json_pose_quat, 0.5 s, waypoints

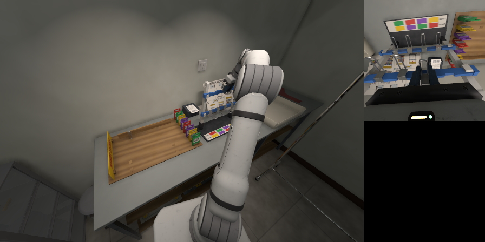R 629 -324 343, 33 8 -94, -24 97 0, 19. Base. Head -14 41. Camera 6 129 715, 73 -18 -66, -24 -97 0
{"arm": {"position": [0.629, -0.324, 0.343], "rotation": [0.171, -0.119, 0.978, 0.022], "gripper": 0.019}, "base": [0.000, 0.000, 0.000], "head": [-0.247, 0.721]}

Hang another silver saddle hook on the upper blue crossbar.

{"arm": {"position": [0.632, -0.323, 0.338], "rotation": [0.172, -0.118, 0.978, 0.022], "gripper": 0.000}}
